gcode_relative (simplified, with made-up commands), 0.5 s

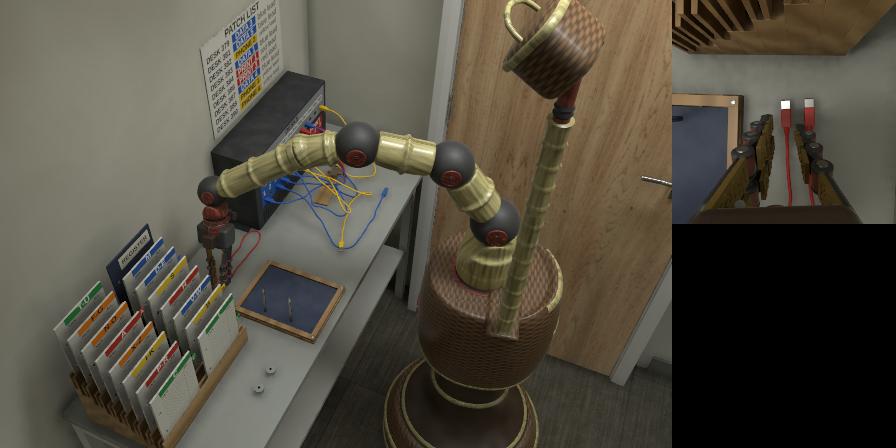R 755 160 860, -2 26 -97, 99 -14 -6, 24. Camera 165 1292 2308, 16 -69 -71, -98 -22 0

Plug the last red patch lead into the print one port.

G91 G1 X-1.2 Y0.0 Z-34.7 A0.1 B0.3 C0.1 S23.7
